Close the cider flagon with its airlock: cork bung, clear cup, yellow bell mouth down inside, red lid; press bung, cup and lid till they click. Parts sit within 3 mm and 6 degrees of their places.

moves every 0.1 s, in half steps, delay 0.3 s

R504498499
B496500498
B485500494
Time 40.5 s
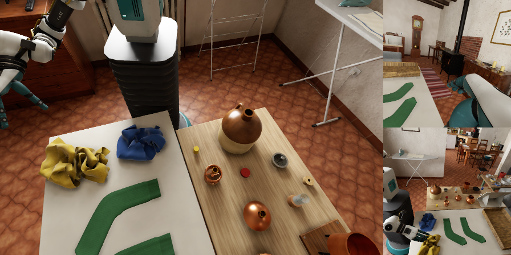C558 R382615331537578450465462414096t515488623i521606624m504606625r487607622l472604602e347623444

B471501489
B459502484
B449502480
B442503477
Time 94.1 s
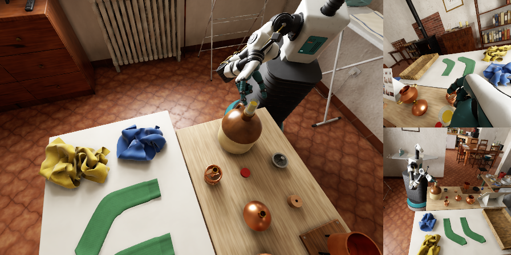C558 R569619361536555425410500457049t515503624i515591626m506544574r490541564l478539558e563663449

R467478442521514508500
R474486461515512507500
R487494483507508505500
R496496497
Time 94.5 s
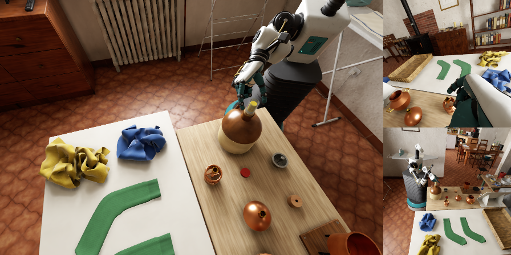C558 R563612349529565429407501463049t515503624i515590626m506544574r490541566l479539559e579658423

hold
R502496502
hold
B501504497
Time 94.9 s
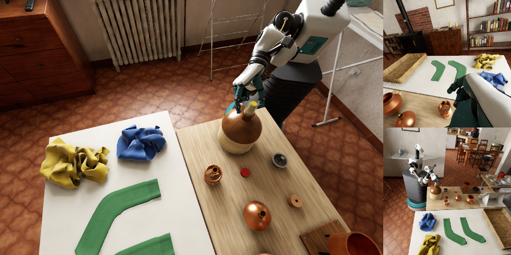C558 R560612345524569431405500467049t515503624i515590626m506544574r490541566l479539559e585653416

B504511493
B508520487
B512529481
B515537476
B518544472
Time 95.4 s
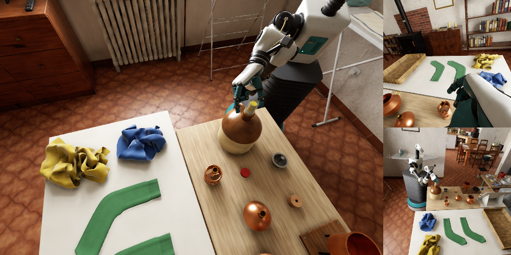C558 R559612346523569431405500469049t515503624i515590626m506544574r490541566l479539559e587653416

B520550468
B522555464
B524558462
B525561460
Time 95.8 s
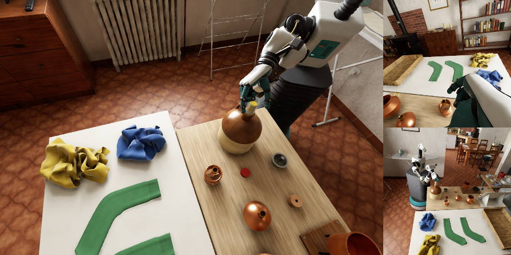C558 R565612344518569430403500475049t515503624i515590626m506544574r490541566l479539559e597653412

B526562460
B526562460
B525560461
B523557463
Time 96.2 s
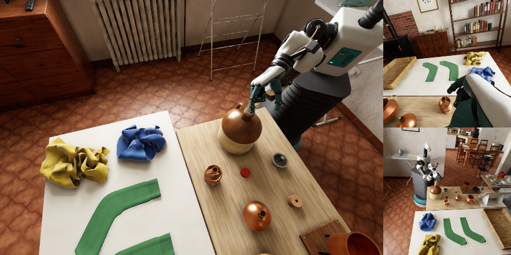C558 R573612343510569428401500487049t515503624i515590626m506544574r490541566l479539559e612653407

B521553465
B519546470
B517541474
B513533478
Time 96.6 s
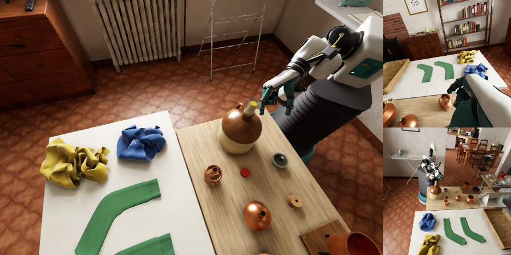C558 R580612341501569428400500499049t515503624i515591626m506544574r490541566l479539559e627653400

B509524484
B506516490
B503507496
hold
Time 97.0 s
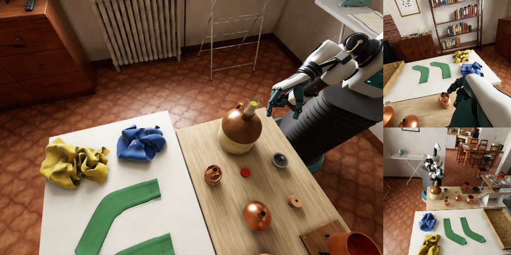C558 R586612338495569428400500507049t515503624i515590626m506544574r490541566l479539559e637653394

hold
hold
hold
R507516485502506500500
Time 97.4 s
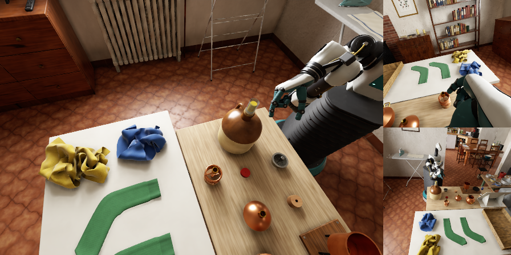C558 R587612338493569428400500509049t515503624i515590626m506544574r490541566l479539559e639653393

R507540473502512500500
R507564457502518500500
R507578446502522500500
R508586443502524500500
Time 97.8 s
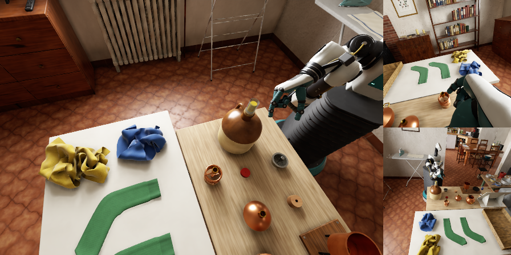C558 R587613337493569428401500510049t515503624i515591626m506544574r490541566l479539559e640653391

R508586444502524500500
R507588448502524500500
R507592450502526500500
R504594456504528501500
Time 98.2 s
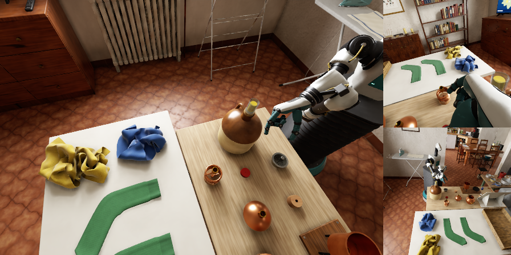C558 R587629327483570431403500524049t515503624i515590626m506544574r490541566l479539559e655662384

R503596462504530499500
R500598474502530498500
R497598483500532500500
R494598501502534498500
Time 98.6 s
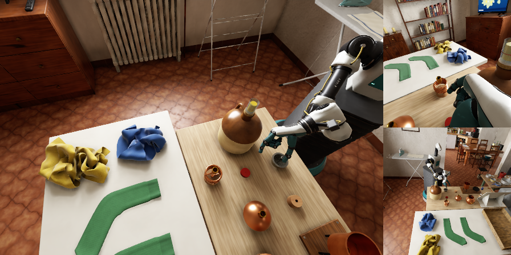C558 R588649316470572437409500542049t515503624i515590626m506544574r490541566l479539559e668667380

R489596516502534498500
R487576528500528500500
R486556532500520500500
R488536524500512500500
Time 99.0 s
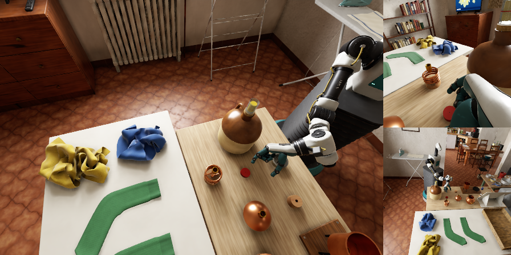C558 R586671313458574447422500562049t515503624i515590626m506544574r490541566l479539559e673669380

R492522513500506500500
R497510504
hold
R502496500
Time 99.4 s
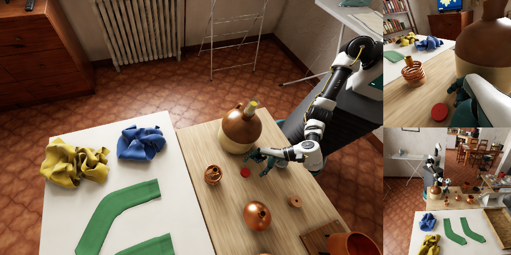C558 R583684319450574455432500574049t515503624i515590626m506544574r490541566l479539559e672671382

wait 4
R502494502
hold
hold
hold
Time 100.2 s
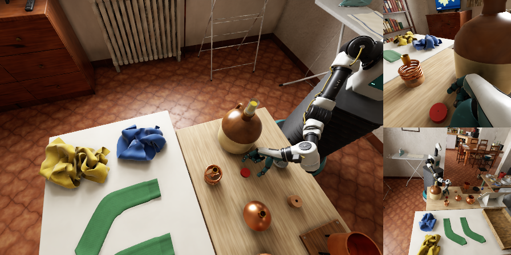C558 R582686319450574455433500574049t515503624i515590626m506544574r490541566l479539559e671671383

R496508497t500506500i500490500
R491520494500502498500
R487526492t500506501i500496500
R487526492t500505500i500497500
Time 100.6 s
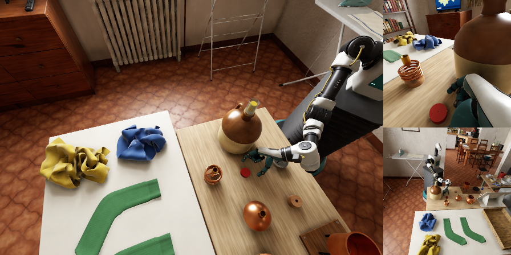C558 R582686319450574455433500574049t515503624i515590626m506544574r490541566l479539559e671671383

R491522494t500501500i500499500
R495514495t500504500i500494500m500500499r500500499
R497508495t500502500i500499500m500500501r500499500
R499504496t500506500i500494500m500500499r500500499
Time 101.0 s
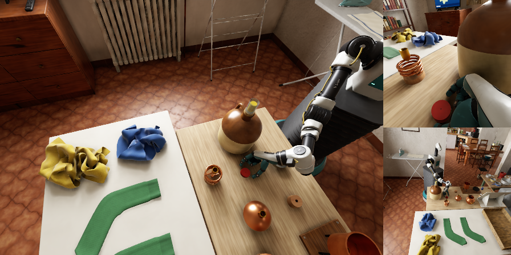C558 R579692317450575456434500575037t515511624i515582626m506544574r490541566l479539559e669670382

Rt499501500i500502500m500500501r500500501
R502504500
hold
Ri499503500
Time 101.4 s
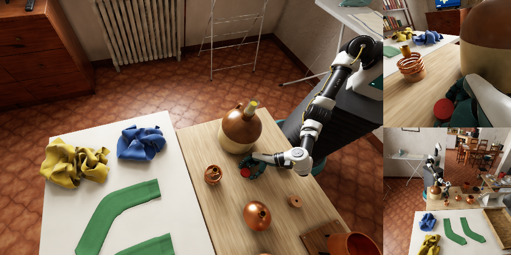C558 R578694316450574456434500575032t516514624i515578626m506544574r490540566l479539559e668668381

hold
R502500502t499505500i500495500
R502498502
hold
R504496501t499505500i500494500
Ri500494500
Rt499500500i500498500
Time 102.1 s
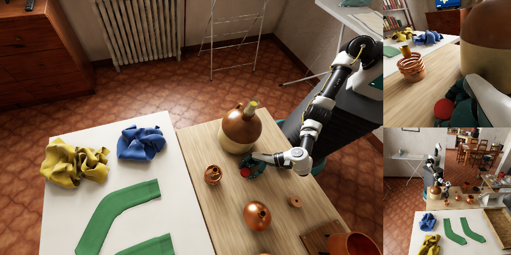C558 R577694317450574456434500575028t516517625i515576626m506544575r490540567l479539559e668668381

Rt499504499i500494499m500500499r500500499
Rt500509498i501490498m500500497r500500497l500500498
R504492501t500513498i501488497
R502482500t500510498i501491498m500500497r500500497l501500497
R502466500t500508499i500493499m500500497r500500497
R504448501t500506499i500495499m500500497r500500497l501500497
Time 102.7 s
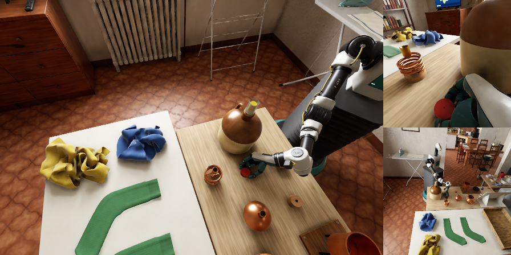C558 R578694316450574456434500575025t516518624i515573626m506544574r490540566l479539559e668668381

R508426499i500494499m500500497r500500497
R511402498500498500500m500500497r500501498l500501498
R510386500500494500500
R508382503500490500500
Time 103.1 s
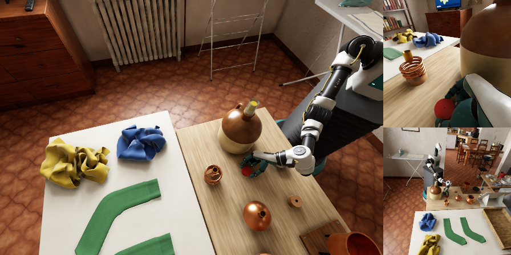C558 R578689317450575456434500575024t516519624i515573626m506544570r490540562l479539556e668668381

R503384507500486500500
R498386510500482500500
R496386513500478500500
R495386519500474502500
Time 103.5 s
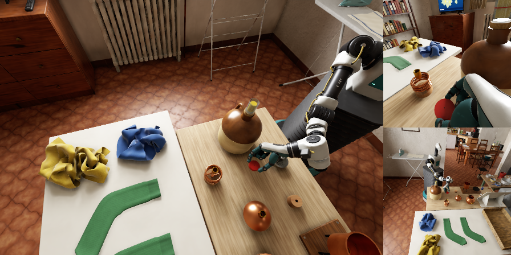C558 R579667316452575453431501572025t516519624i515573625m506544567r490541560l479540554e667664377

R491386529500470502500
R487390538500468500500
R483396550500466500500
R481406562500466500500
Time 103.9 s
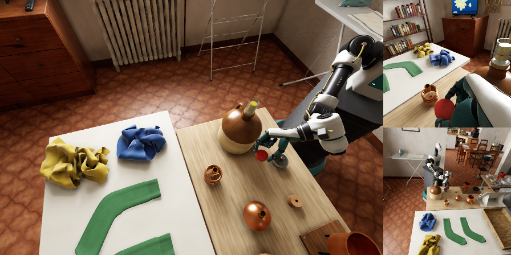C558 R579644319460574446420501560025t516519624i515573625m506544567r490541560l479540554e662658376

R479418576500468500500
R480434590500472500500t500507499i501493499
R483454601500476500500t500506499i501494499
R488474607500482500500r499501499
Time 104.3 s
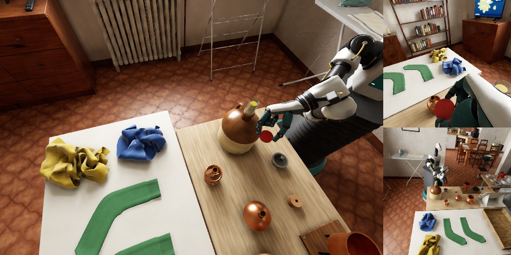C558 R575623328474574438408500539025t516519624i515573625m506544567r490541560l479540554e649651380

R493492602500488500500t500507499i501493499
R498506583t501508499i501492499m500500499l500501499
R500514557t501510499i501491499m500501498r500501498
R502518533t501508499i501492499l500501499
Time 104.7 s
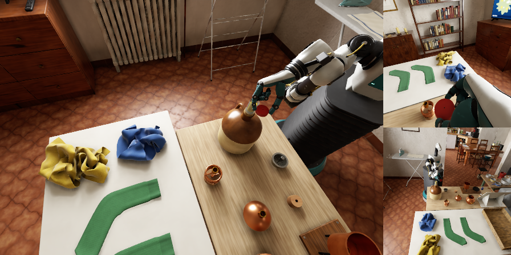C558 R571614348485574435403500523025t515519624i515573625m506544567r490541560l479540554e632649400

R504514515t500506499i500494499
Rm500500501r500500501
Rl500499501
Ri501494499
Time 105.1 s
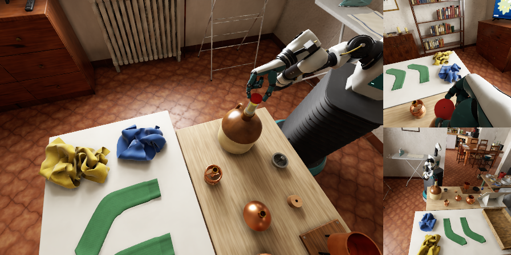C558 R570617362486574434402500521025t516519624i515573626m506545565r490542558l478541553e625650424

hold
R504496501
R506500501
R506504499
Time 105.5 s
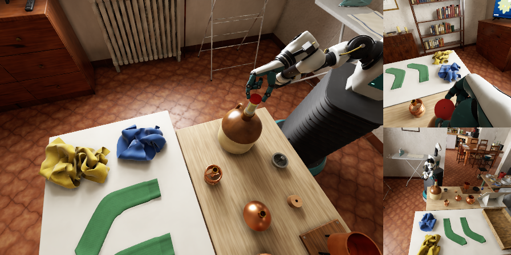C558 R570618362486574434402500521025t516519624i515573626m506545566r490542559l478540553e624651426

R504504499
R504504499
R504506499
R504508501
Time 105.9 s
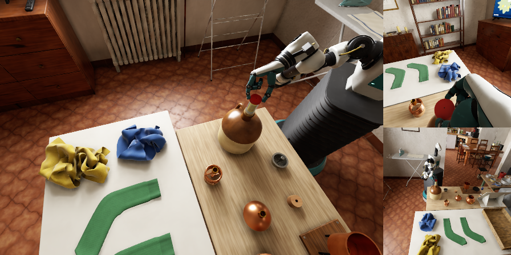C558 R570619362486574434402500521025t516519624i515573626m506545566r490542559l478540553e625651427

R502508500
R502508500
R504504501
R504500501
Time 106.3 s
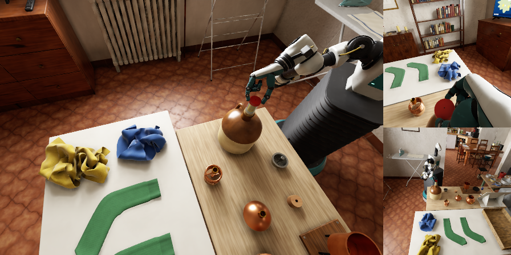C558 R571621362486574434402500521025t516519624i515573626m506545566r490542559l478540553e625652429

hold
R502498498502502500500t500507500i501492499
Rt500509499i501491498r500500499
R502498498500500500500t500510499i501490498m500500499r500500498l500501499
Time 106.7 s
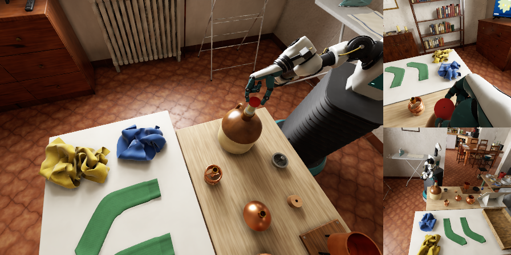C558 R571622362486574434402500521025t516519624i515573626m506545566r490542559l478540553e625653430

Rt500508499i501492499
R504496501t500503500i500498500r500500501
R504494501t500499500i500502500m500500501l500499501
R502490500t500497500i500503500m500500501
